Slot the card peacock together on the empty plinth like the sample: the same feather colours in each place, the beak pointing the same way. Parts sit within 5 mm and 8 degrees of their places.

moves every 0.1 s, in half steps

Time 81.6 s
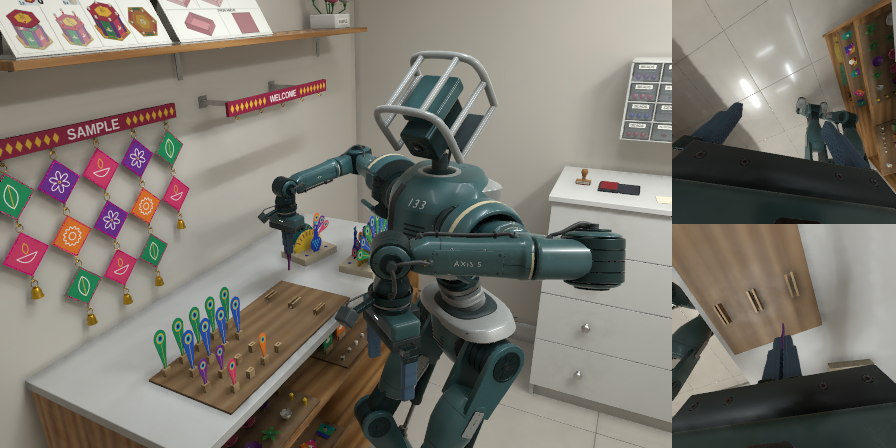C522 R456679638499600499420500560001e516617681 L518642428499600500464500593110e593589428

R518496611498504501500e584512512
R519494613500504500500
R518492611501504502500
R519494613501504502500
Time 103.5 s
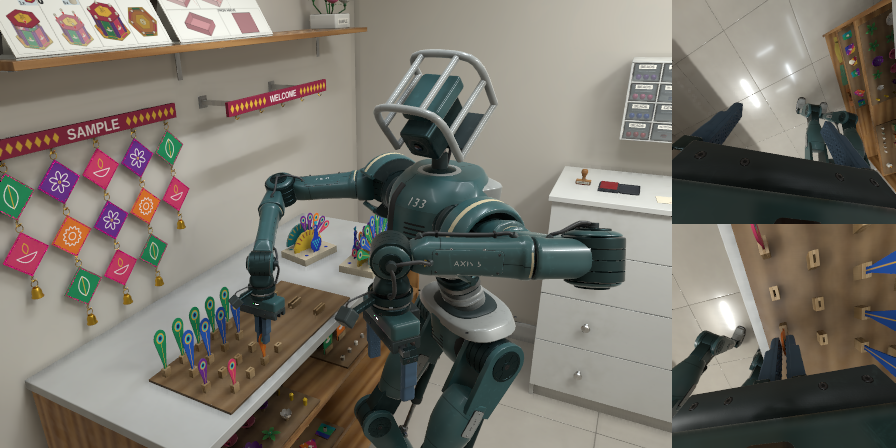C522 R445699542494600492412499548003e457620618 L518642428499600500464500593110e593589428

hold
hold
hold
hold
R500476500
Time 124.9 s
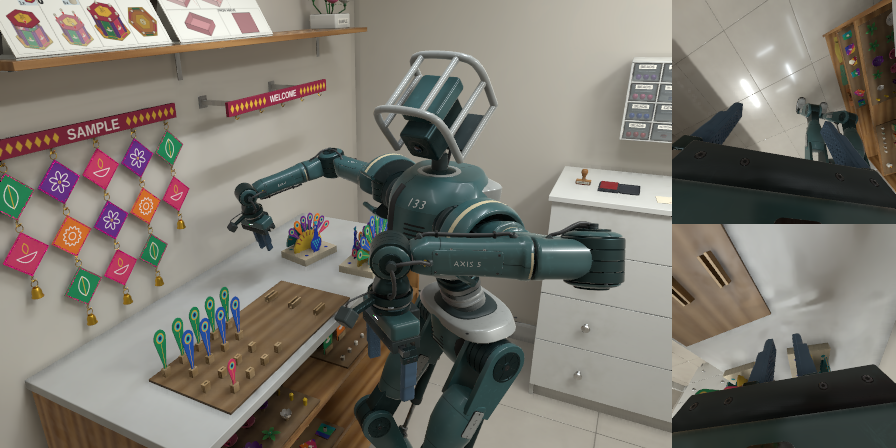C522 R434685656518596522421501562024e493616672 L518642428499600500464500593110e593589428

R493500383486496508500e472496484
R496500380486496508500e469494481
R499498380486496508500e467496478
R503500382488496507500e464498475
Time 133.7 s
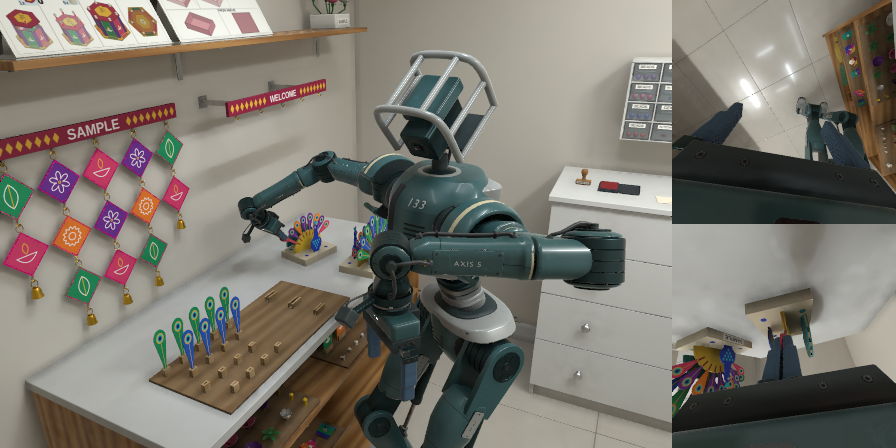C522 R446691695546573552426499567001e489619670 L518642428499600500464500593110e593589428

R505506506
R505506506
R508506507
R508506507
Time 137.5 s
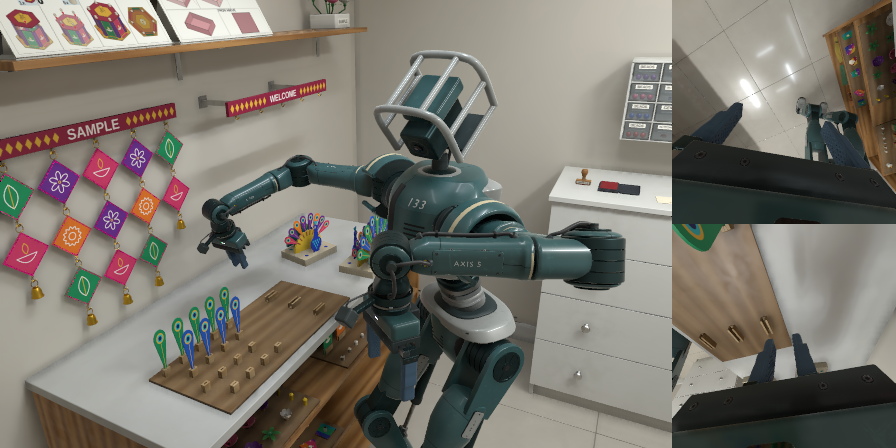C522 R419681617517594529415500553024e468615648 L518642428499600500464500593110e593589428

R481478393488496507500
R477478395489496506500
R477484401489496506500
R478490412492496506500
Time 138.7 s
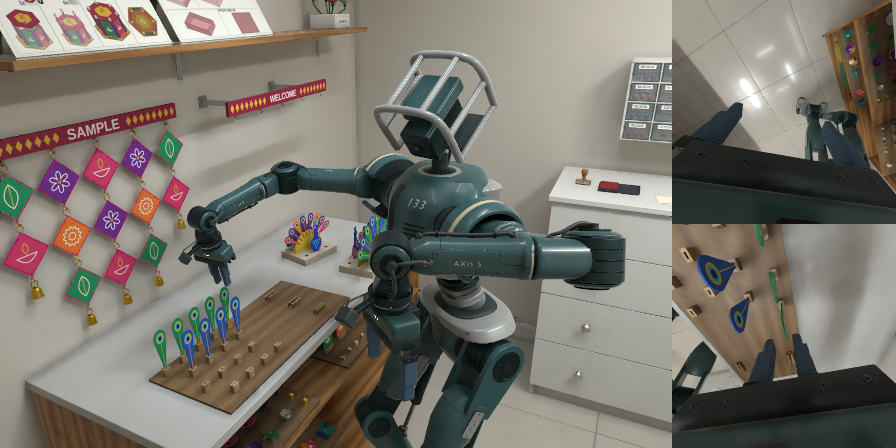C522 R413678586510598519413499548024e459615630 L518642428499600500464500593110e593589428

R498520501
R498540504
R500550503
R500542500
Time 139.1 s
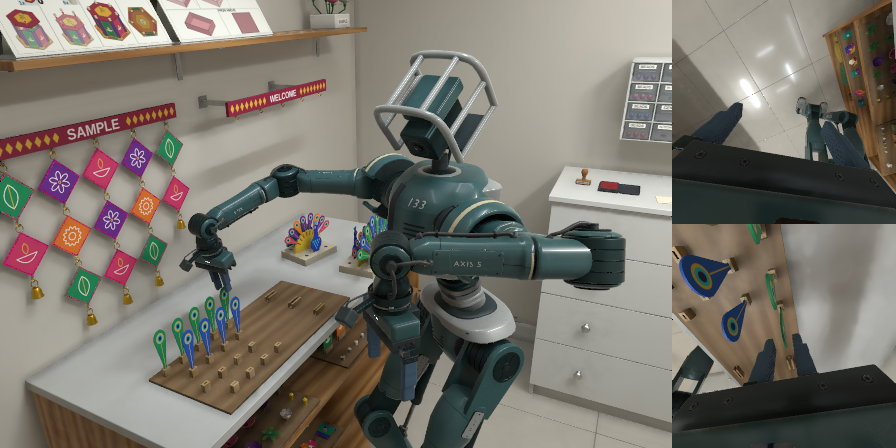C522 R412684587510598520412499548024e459618629 L518642428499600500464500593110e593589428

R500532500
R500520500
R500512500
hold
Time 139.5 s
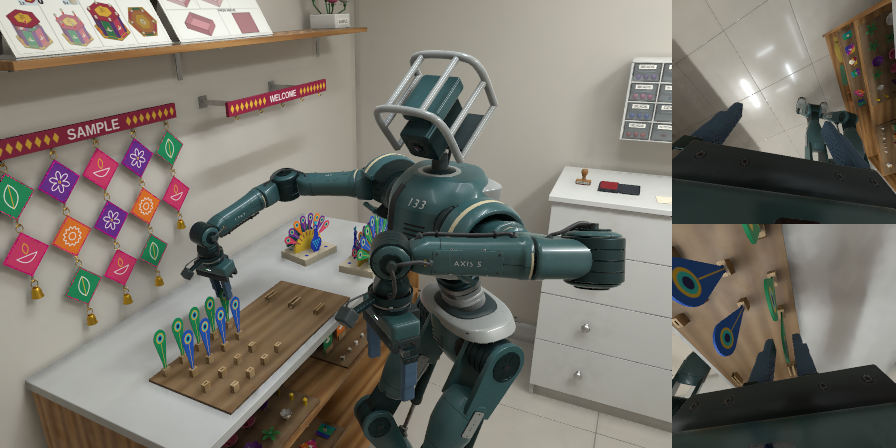C522 R412690587510598519412499548024e459620629 L518642428499600500464500593110e593589428

R500502500
R500500500500502500476
hold
R500500500500500500500
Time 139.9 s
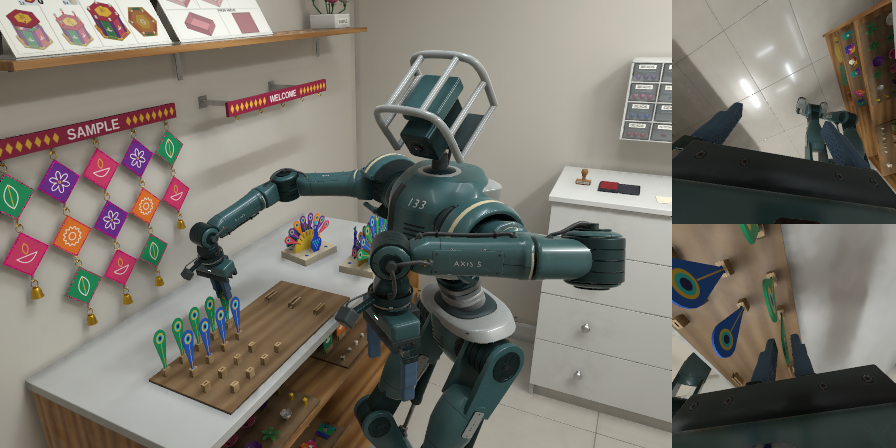C522 R412690587510598519413499549016e459620629 L518642428499600500464500593110e593589428

hold
hold
hold
hold
hold
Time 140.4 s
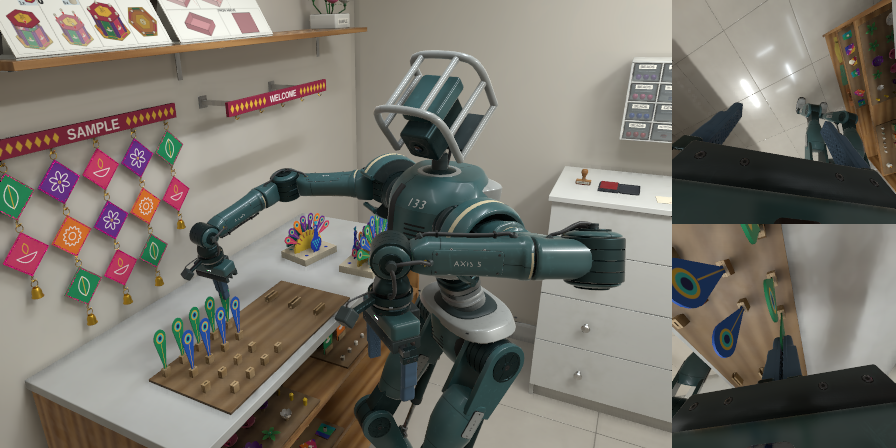C522 R412690587510598519413499549001e459620629 L518642428499600500464500593110e593589428

R500474500
R500450503
R506434513497500503500
R517438530494500502500
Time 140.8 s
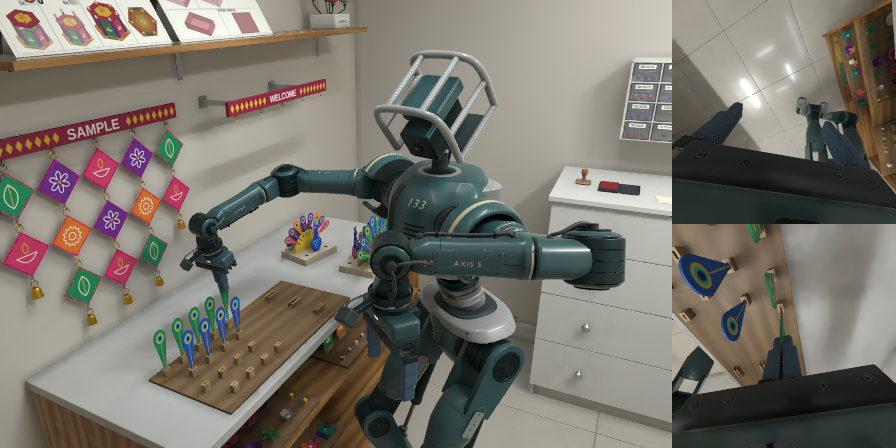C522 R412684587510598519413499549001e460616631 L518642428499600500464500593110e593589428

R531450557487500506500
R541462580482500509500
R547470591479500512500
R547472588479500509500
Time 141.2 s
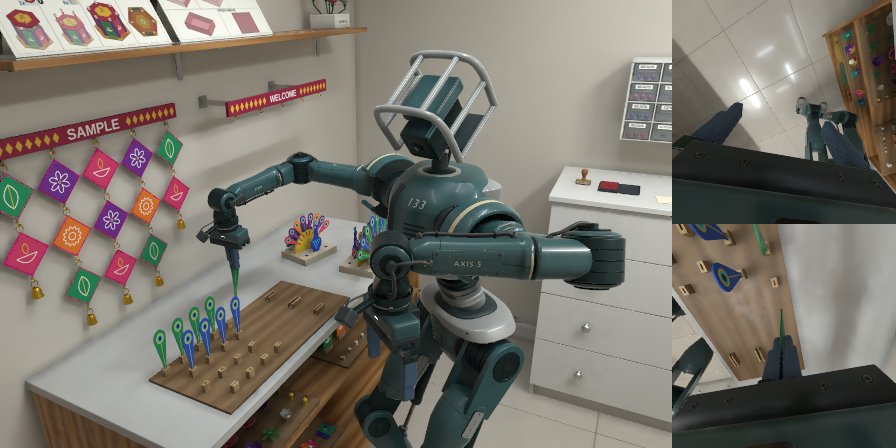C522 R419674600504599509413499549001e471614653 L518642428499600500464500593110e593589428

R538476572487500506500
R524480552493500503500
R511488527
hold
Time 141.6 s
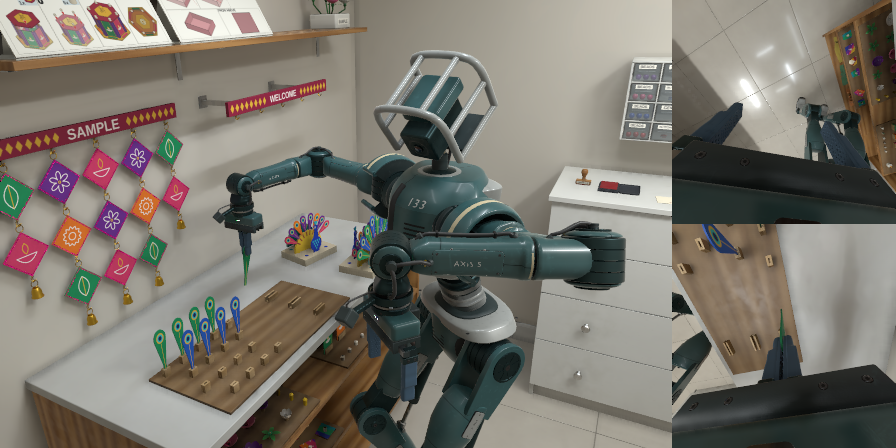C522 R426669614499600499413500549001e483614665 L518642428499600500464500593110e593589428

hold
hold
B496499495
B485498482
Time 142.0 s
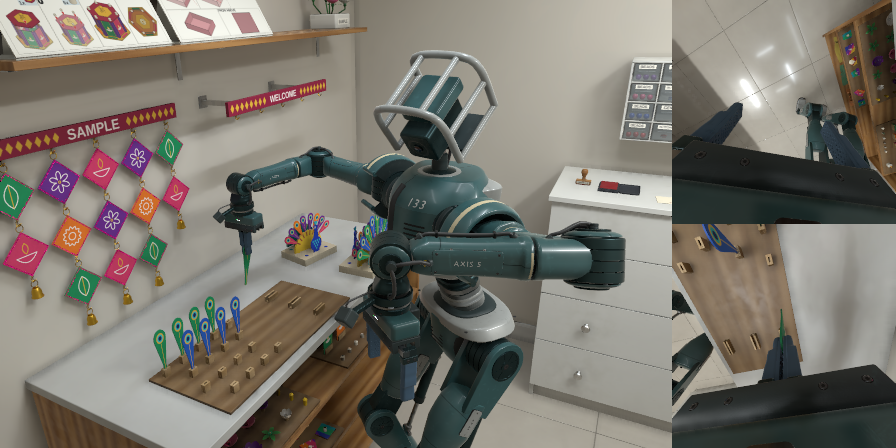C522 R427669615500600500413500549001e484614665 L518642429500600500464500593110e593589428

B469496464
B455494449
B446493440
B445494438
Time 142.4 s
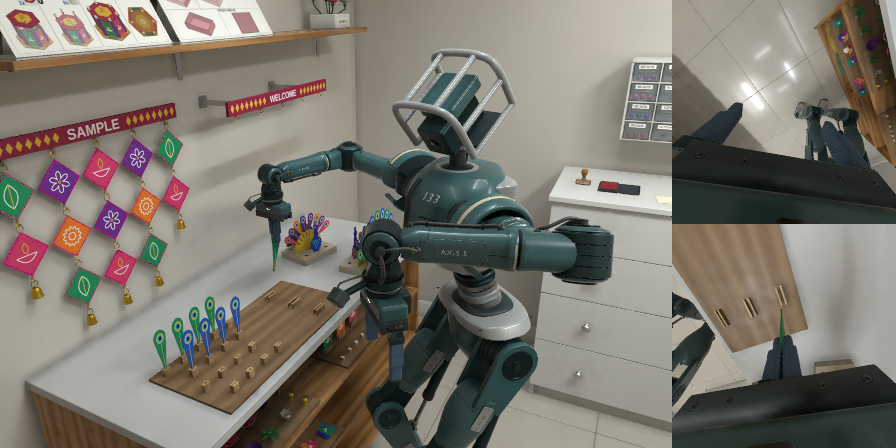C522 R450669641500600500420500560001e513614683 L516642444500600500477500597110e590589433

B452495445
B464496458
B479497476
B494497491
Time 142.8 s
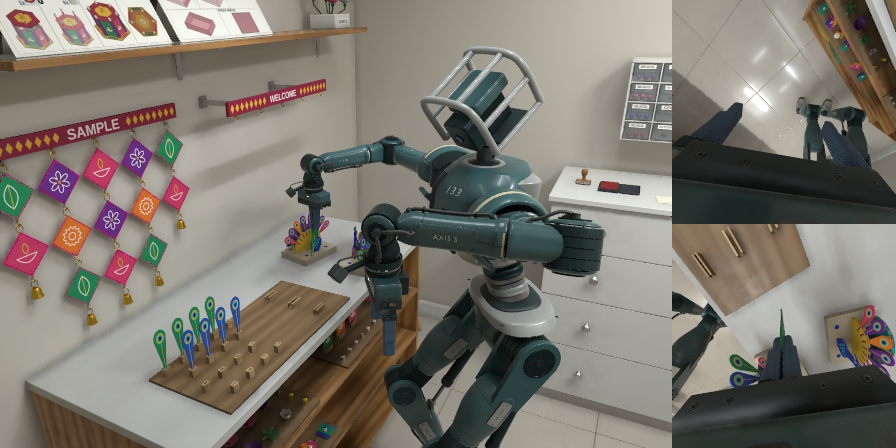C522 R476669661499600500428500570001e545614696 L517642458499600500489500599110e589589439

B504494494
B507487488
B507480479
B508474473
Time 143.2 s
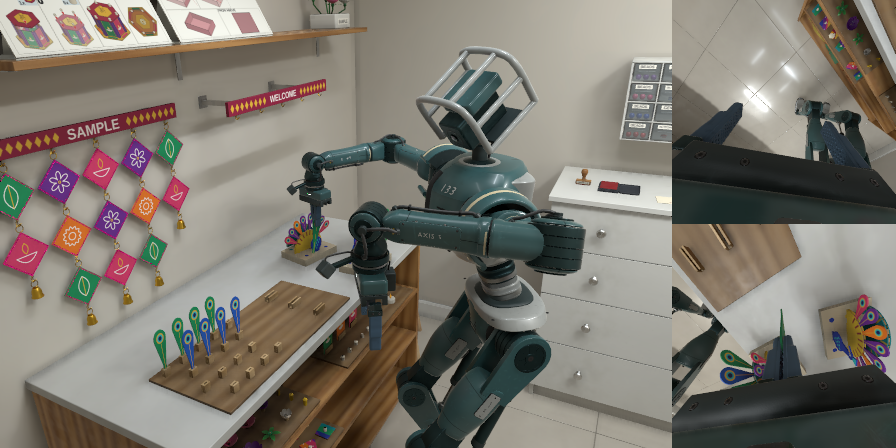C522 R477669670500600500431500572001e546614702 L510642465499600500493500600110e582589443

B509469468
B510466465
B511464462
B511464462
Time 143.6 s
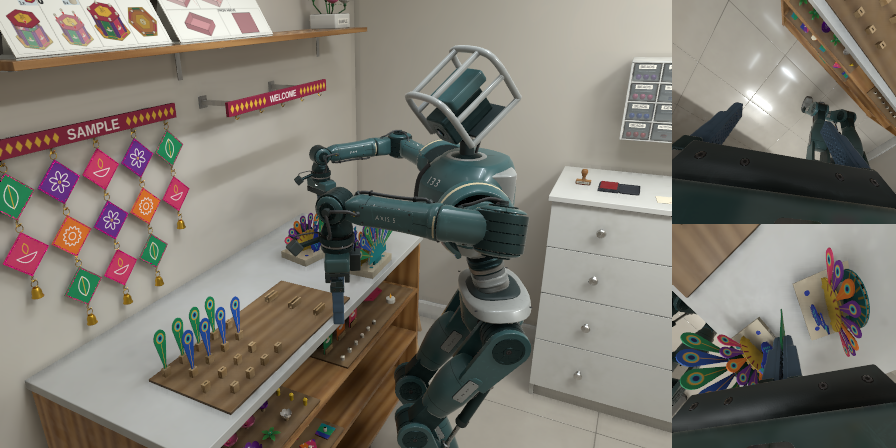C522 R482669692500600500437500578001e554614720 L497642485500600500502500600110e564589459

B510465464
B509468467
B509473471
B507478476
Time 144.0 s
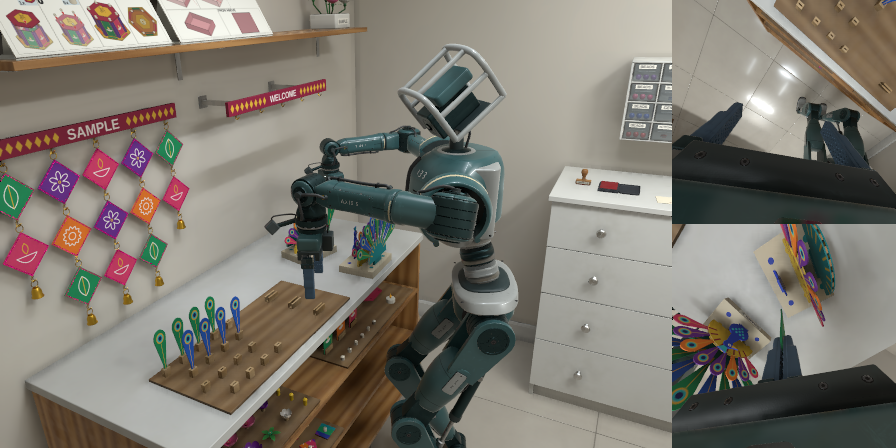C522 R489669717500600500446500584001e564614736 L483642509500600500512500599110e548589475

B505484483
B503491490
hold
hold
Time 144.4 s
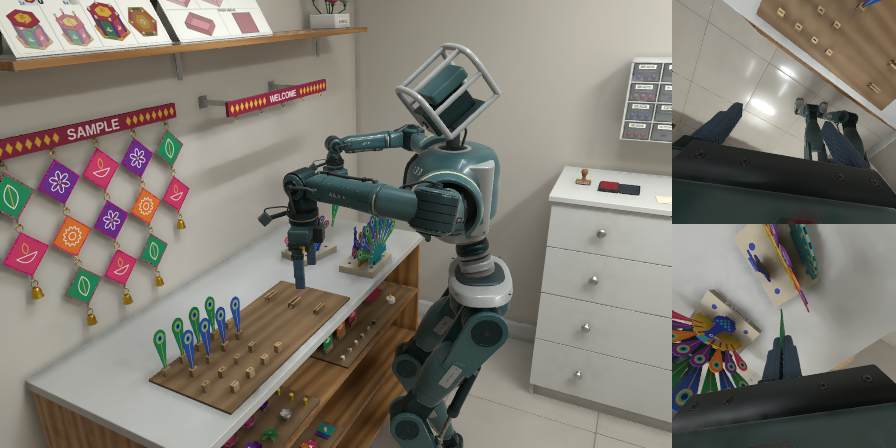C522 R493669727500600500449500586001e568614742 L478642520500600500516500599110e543589482

hold
hold
hold
hold
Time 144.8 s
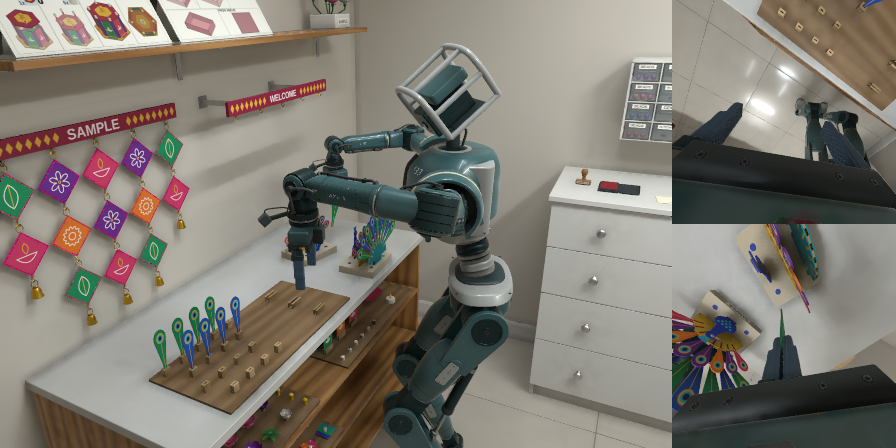C522 R493669726500600500449500586001e568614741 L478642520499600500516500599110e543589481

R500500500
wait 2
R510492515495498507500
R521484532488494514500
R526480548483492521500
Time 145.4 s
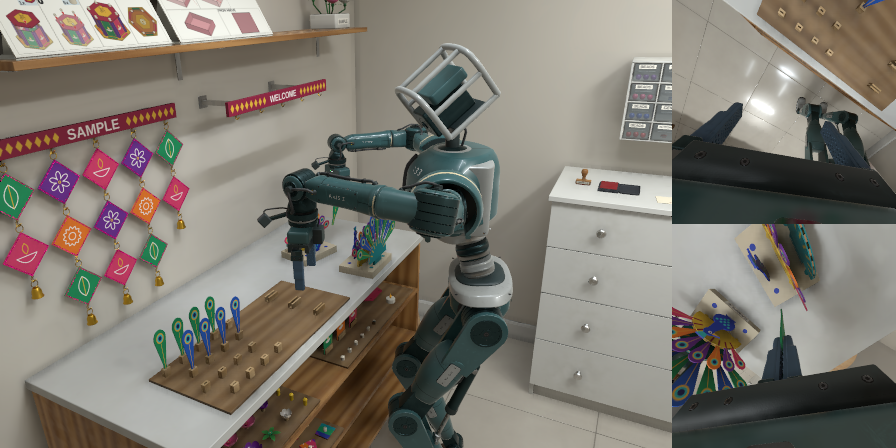C522 R495667729495600496448501585001e573614742 L478642520500600500516500599110e543589481

R525482560480490526500
R518490565477488529500
R512496562477488529500
R501506558477488529500
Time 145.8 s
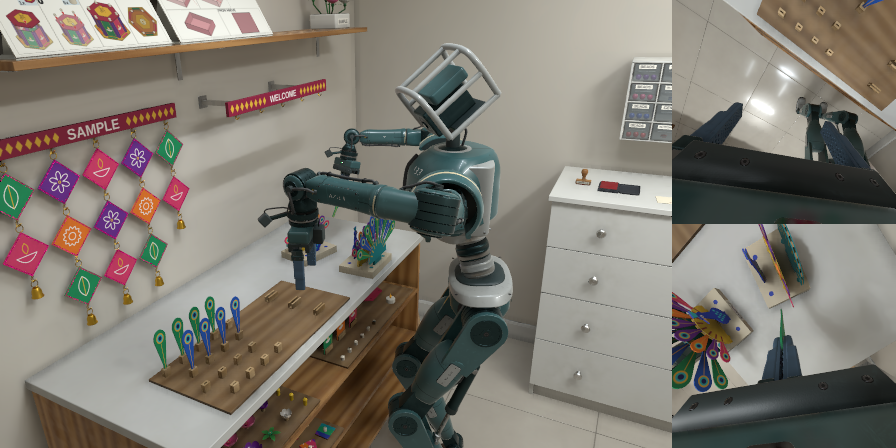C522 R499665742477595480441503580001e587615742 L478642520499600500516500599110e543589481

R492514557477488529500
R487524554477488529500
R482532551475488530500
R477540542477488532500
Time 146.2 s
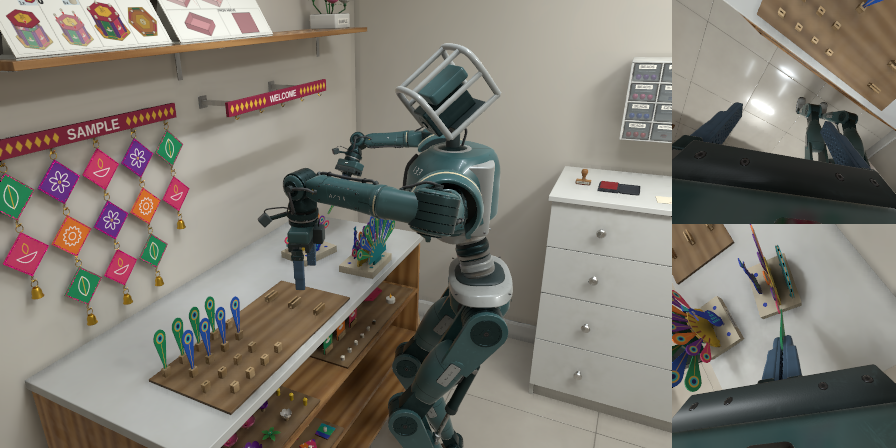C522 R497670754461583461433503575001e586616742 L478642520499600500516500599110e543589481

R474546531478488530500
R468558515478488528500
R463564502480490526500
R466556489487494518500
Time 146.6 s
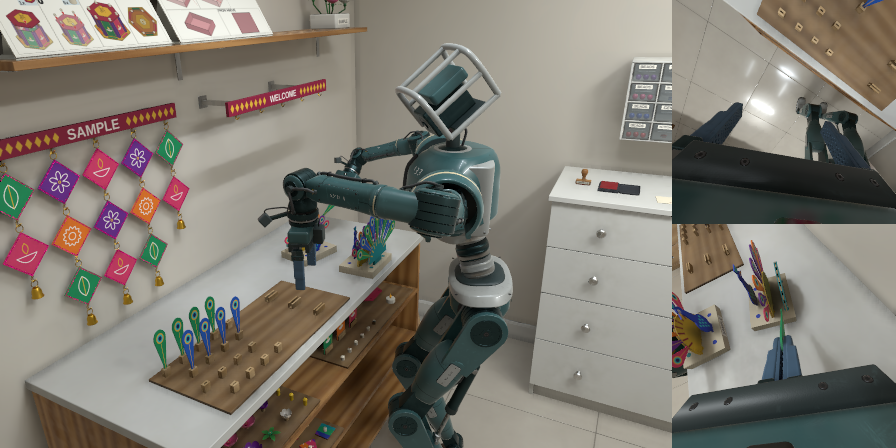C522 R491681758449567446427500568001e574621742 L478642520499600500516500599110e543589481

R473536483493498511500
R483514485
hold
hold
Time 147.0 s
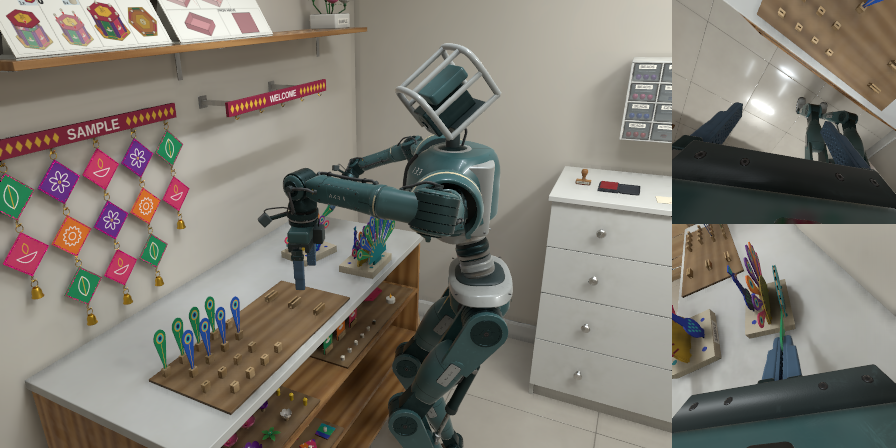C522 R487686755447563443426499568001e570624741 L478642520499600500516500599110e543589481

hold
hold
hold
R499504498502500499500
R495508497
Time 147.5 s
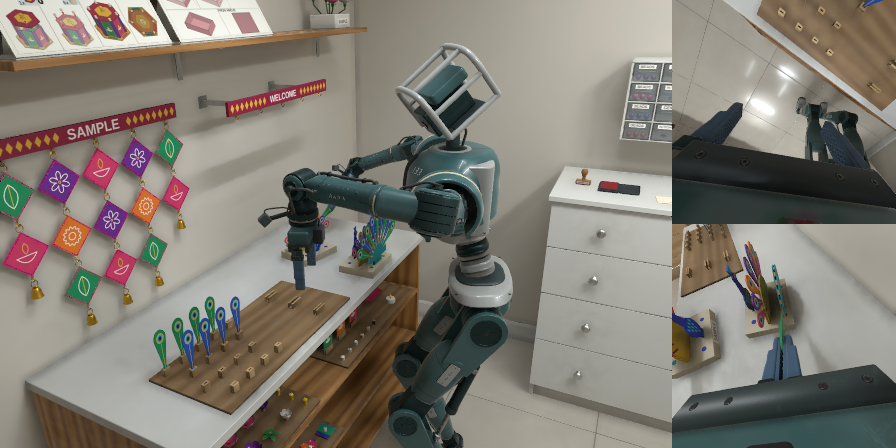C522 R487686755447563444426499568001e570624741 L478642520499600500516500599110e543589481

R492508493502502499500
R492506493
R494504492
R492504493
